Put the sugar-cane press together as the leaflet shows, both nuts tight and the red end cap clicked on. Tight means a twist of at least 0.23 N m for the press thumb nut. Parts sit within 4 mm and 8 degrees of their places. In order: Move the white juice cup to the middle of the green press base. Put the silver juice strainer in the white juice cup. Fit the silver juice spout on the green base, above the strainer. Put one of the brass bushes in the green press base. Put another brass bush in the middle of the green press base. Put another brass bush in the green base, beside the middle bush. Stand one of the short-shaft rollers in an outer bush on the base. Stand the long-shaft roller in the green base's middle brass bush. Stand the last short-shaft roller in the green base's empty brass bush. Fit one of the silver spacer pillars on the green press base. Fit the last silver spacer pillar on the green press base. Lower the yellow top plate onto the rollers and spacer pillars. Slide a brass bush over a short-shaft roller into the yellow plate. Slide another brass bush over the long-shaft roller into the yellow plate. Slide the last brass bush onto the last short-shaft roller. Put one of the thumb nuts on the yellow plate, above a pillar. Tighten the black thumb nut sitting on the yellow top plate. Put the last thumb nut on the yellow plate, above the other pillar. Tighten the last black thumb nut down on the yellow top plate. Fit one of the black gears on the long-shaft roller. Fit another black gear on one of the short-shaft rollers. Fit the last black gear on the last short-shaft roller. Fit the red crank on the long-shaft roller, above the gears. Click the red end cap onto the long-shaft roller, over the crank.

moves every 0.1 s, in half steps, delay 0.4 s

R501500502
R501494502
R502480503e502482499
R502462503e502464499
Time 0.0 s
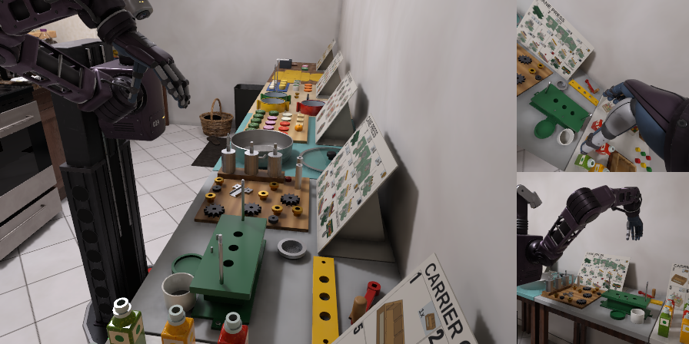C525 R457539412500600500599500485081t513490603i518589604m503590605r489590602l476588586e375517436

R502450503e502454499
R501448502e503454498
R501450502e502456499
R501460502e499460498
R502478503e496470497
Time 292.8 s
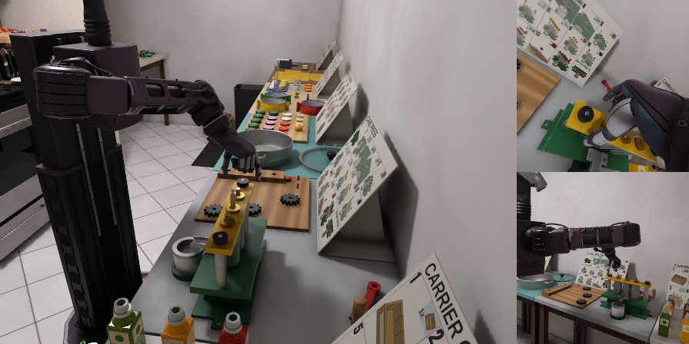C525 R493592446500600499595500468048t513498605i513581605m505536562r492533555l482533550e420536410

R511602581500484500500e548568553
R506604556501488497500e530568541
R503596533501490497500
R502572515
R500548504500496500500
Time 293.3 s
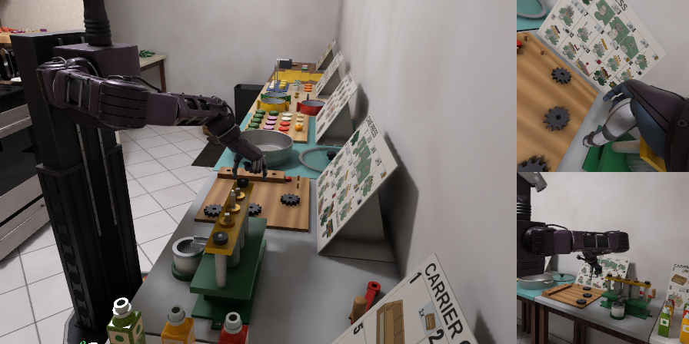C525 R498612477499600499599501488048t513498605i513581605m505536562r492533555l482533550e441550427

R498524501
R498508501
hold
hold
hold
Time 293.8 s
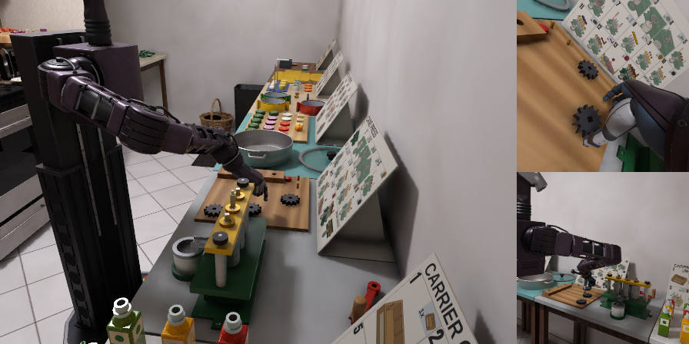C525 R499632484500600500600500495048t513498605i513581605m505536562r492533555l482533550e443562431

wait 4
R498510501
R498520501
R499526503
R499524503
R499518503
R499512503t500505500i500493500
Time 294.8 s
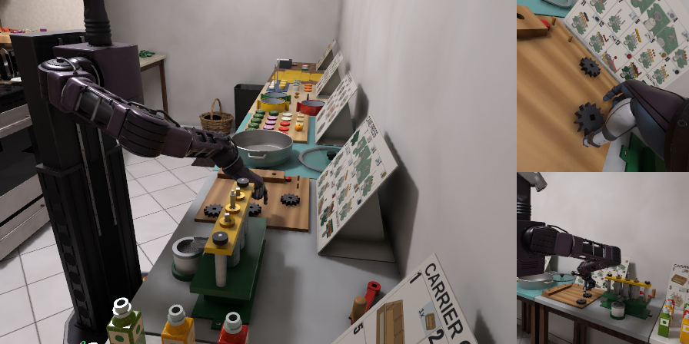C525 R499634483500600500600500495048t513498605i513581605m505536562r492533555l482533550e442563431

R499508503t500511500i500487500
R499504503i500487500
Rt500510499i500487500
Rt500509500i500488500
Rt500499500i500498500
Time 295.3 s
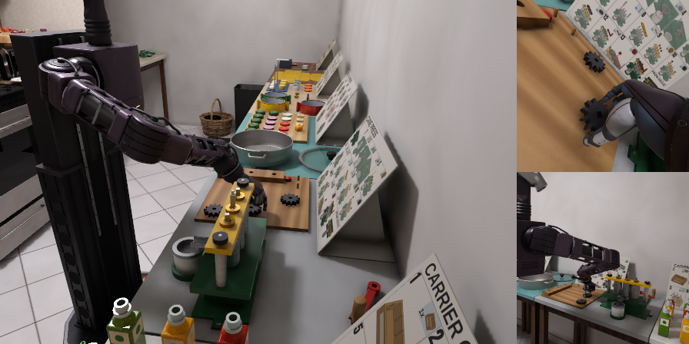C525 R499639484500600500600500494044t513501605i513577605m505536562r492533555l482533550e442566432

Rt500505500i500493499m500500499r500500499l500500498
Rt500512499i501487498m500500497r500500497l501500498
Rt501515498i502485497
Rt501518497i502482496m500500497l501501498
Ri502482496m500500497r500500498
Rt501518497r500500498l500500498
Rm500500497r500500498l500500498
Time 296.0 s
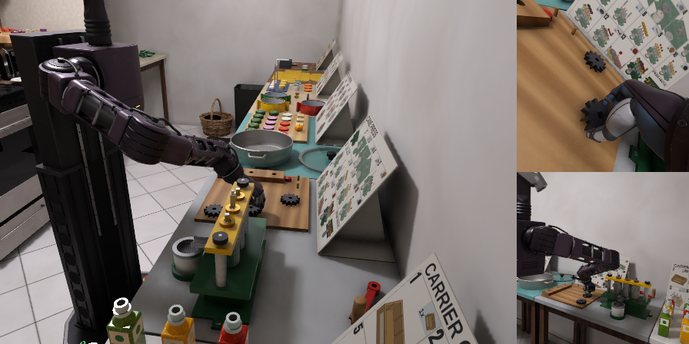C525 R499639484500600500600500495030t513509605i513565605m505537561r492533554l482533549e442567432

hold
Ri502482496m500500497r500500498l500500498
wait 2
R498476501499498498500i501482496m500501499r500501499l500501499e501480493
R498450501499496498500e502460487
R499418498500492500500e499438478
R498394492500488500500t501516498i502483497r500501499l500501499e493420472
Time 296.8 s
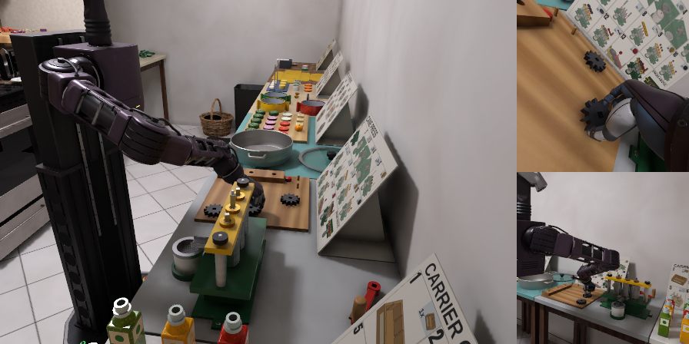C525 R499639484500600500600500494027t513510604i514564605m506537554r492533549l482533545e442567432

R496380484500482500500t501518497i502482496
R494376473500478500500
R492380461501474502500i502481496r499501499
R489386449501472502500e447414459
R487394436500472500500
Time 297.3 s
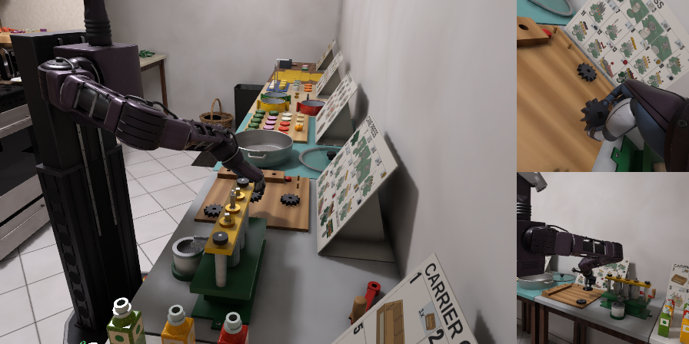C525 R499624483501600500600499500028t513510604i512563605m506538553r492534548l482534544e442555428

R486404423500472500500
R486416409500470500500
R485428400500470500500
R482446391500472500500
R481462385498472501500
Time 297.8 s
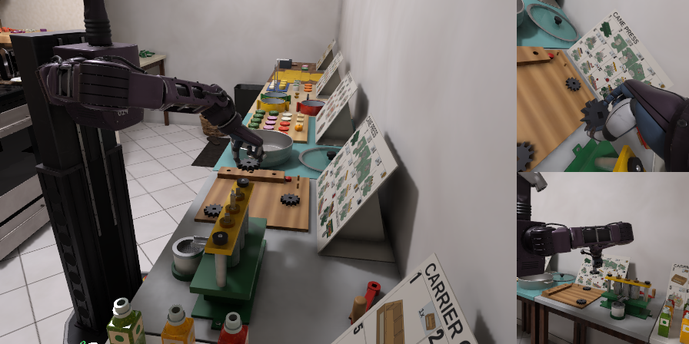C525 R497595471501600500597500522028t513510604i512563605m506538553r491536547l482535543e430534417

R480480383498474501500
R481492385500478500500
R483506397500484500500t500519497r500501500e474524487
R486516418498488501500e487516493
R491522448498492501500
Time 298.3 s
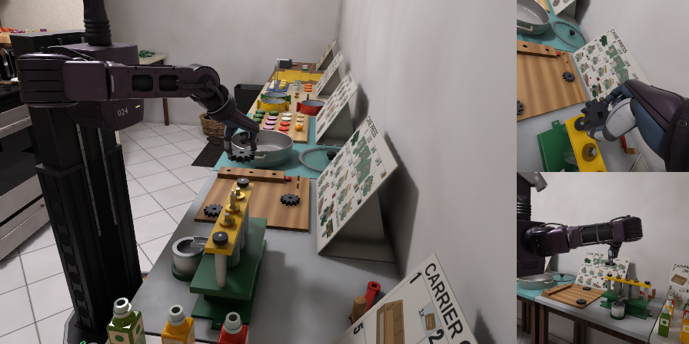C525 R492578440501600500587500549028t513510604i512563606m506538553r491536547l482535543e409533405

R495520471
R497510490497498499500
R497502499
hold
hold
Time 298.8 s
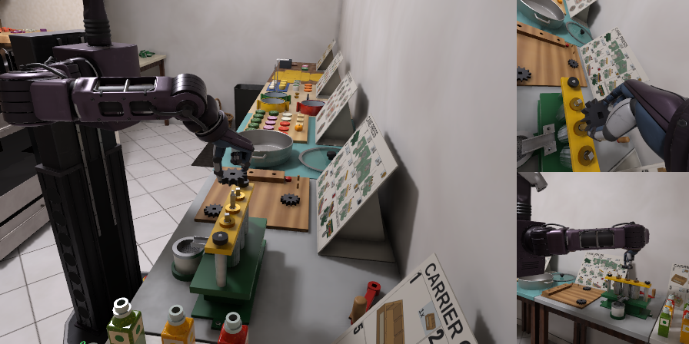C525 R489581418500600501581499559027t512510604i512563606m506538553r491536547l482535543e406539403

hold
hold
hold
R498496505
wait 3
R499500503
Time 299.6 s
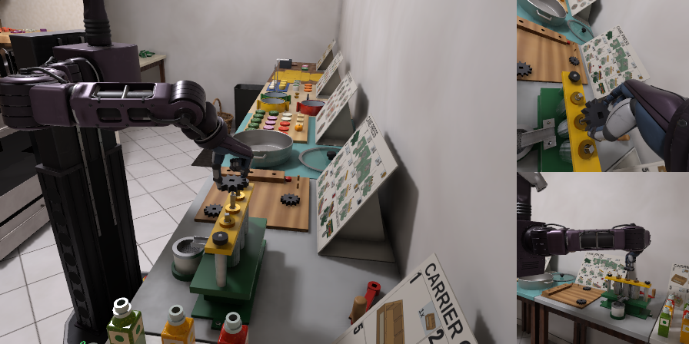C525 R489582417501600500581500559027t512510604i512563606m506538553r491536547l482535543e406539403

R500504504503502501500
R501506506
R499508507
R499510507
R500510504502502499500
R499508503
R499508503500500500500
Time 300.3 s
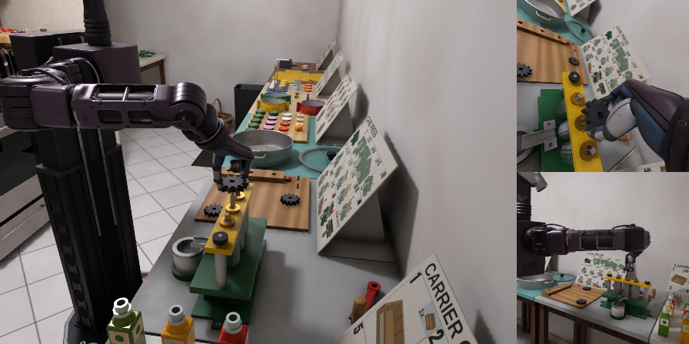C525 R489583418500600501581499558027t512510604i512563606m506538553r491536547l482535543e406539403

R497510504
R497510504
R499510503
R499508503
R499508503
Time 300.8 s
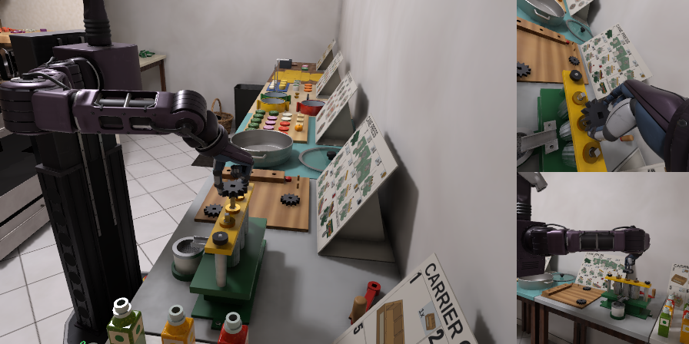C525 R490587418500600502582499558027t512510604i512563606m506538553r491536547l482535543e406541403

R497508504
R497510504
R499510503
R499510503
R499508503
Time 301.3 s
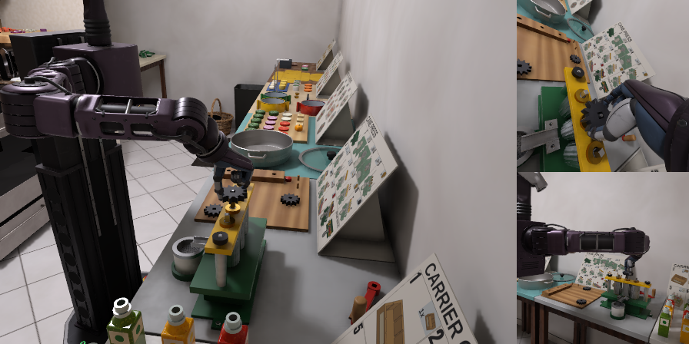C525 R490590418500600502581499558027t512510604i512563606m506538553r491536547l482535543e406543403

R499508503
R499508503
R497510504
R497510504
R499506503
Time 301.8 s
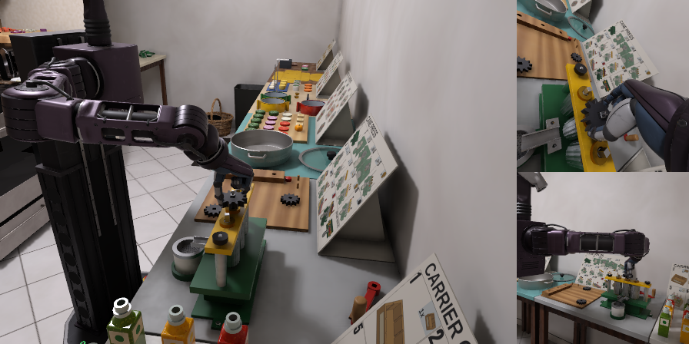C525 R490593418500600502581499558027t512510604i512563606m506538553r491536547l482535543e406544403

hold
hold
Rt501517498i502482496
Rt500508500i501492499
Rt500499500i500501500
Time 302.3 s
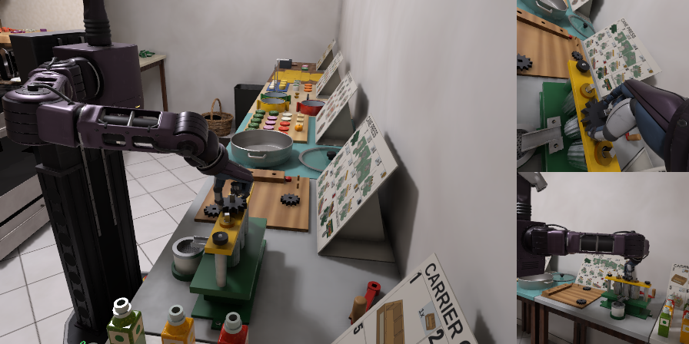C525 R490596418500600502581499558028t512510604i512563606m506538553r491536547l482535543e406545403

Rt500498500i500503500
Rt500496500i500505500
Rt500489500i500514500m500500502r500500501l500500501
Rt501488499i501516499m500500505r500498505l500500503
Rt501493499i500510499m500499505r500499503l500499503
Rt501501500i500501500m500499509r500498505l501498505
Rm500500508r500500503l501498503
Rm499500507l500500502
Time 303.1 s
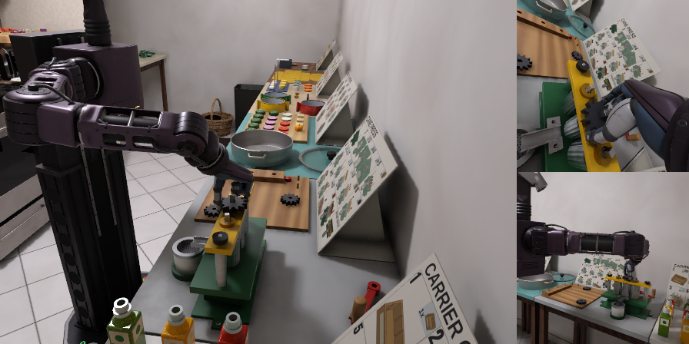C525 R490596418500600502581499558045t512500605i513577606m505538555r491536549l481535544e406545403

Rt500502500i500499500m499501505r500500502l500500501
Rl500500501
hold
R499494503t500497500i500503500m500501500r500500501l501500501
R497474504
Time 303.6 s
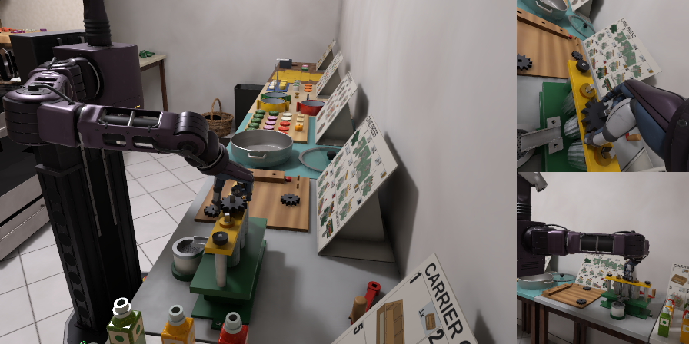C525 R490596418500600502581499558044t513501604i513578606m505537566r491535554l482533549e406545403

R498454508m501499497e496472500
R490446531500502500500m501499496e490464499
R483454560500506500500e485470497
R474476593500510500500
R470502613498512501500
R468526622498514501500
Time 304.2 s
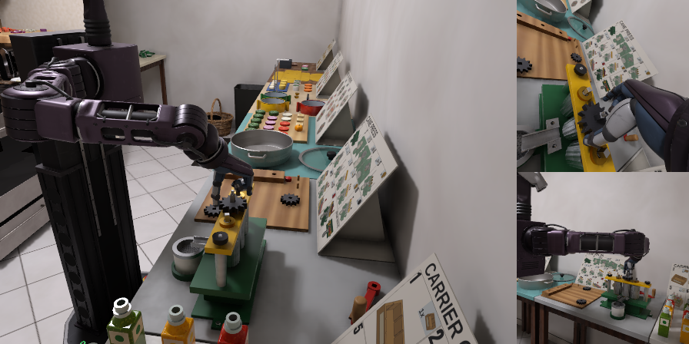C525 R489591418500600501582499558048t513499604i513580606m505538566r491534555l482533550e406543403

R468542622500516500500
R467554617502518499500
R469564612501518502500
R472574605501518502500
R474584597500518500500
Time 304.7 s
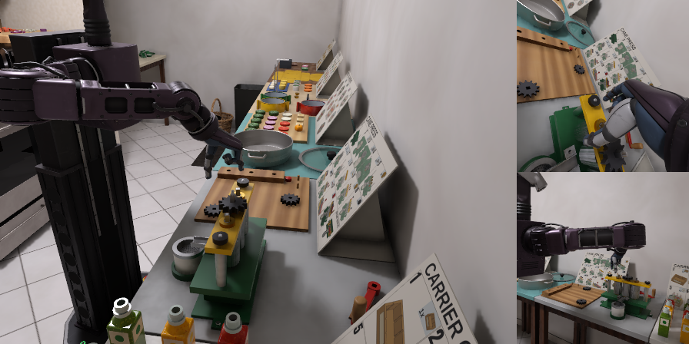C525 R483588441500600500586500550048t513498604i513580606m506537563r491534555l482533550e403536402

R479592585502516499500
R483598572502514499500
R487598554499512498500e539586533
R490588535499508498500
R494566517500506500500
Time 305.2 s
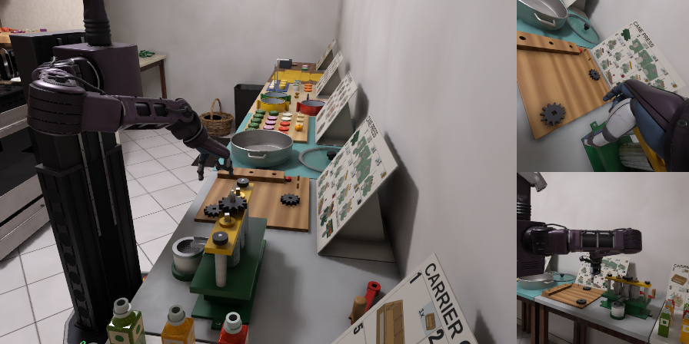C525 R475606469499600500593501536048t513498604i513580606m506537563r491534555l482533550e416544407

R495544507
R499522503
hold
hold
hold
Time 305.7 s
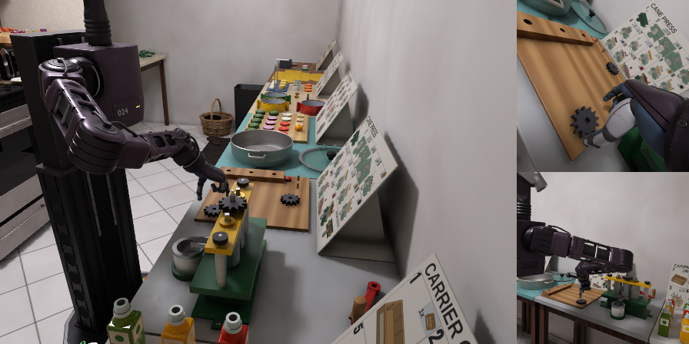C525 R472629481500600500596500528048t513498604i513580606m506537563r491534555l482533550e425565414

hold
hold
hold
R500500500
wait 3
R501510502
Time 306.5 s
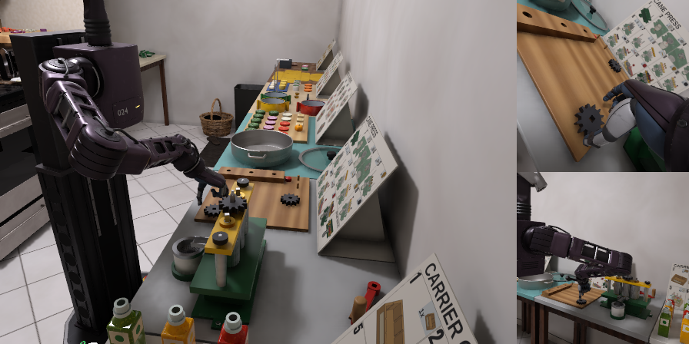C525 R472632481500600500596500527048t513498604i513580606m506537563r491534555l482533550e424567415

R499522503499498498500
R498528501
R498526501
R501520502
R501514502t500506500i500495500
R501508502t500513500i500489500
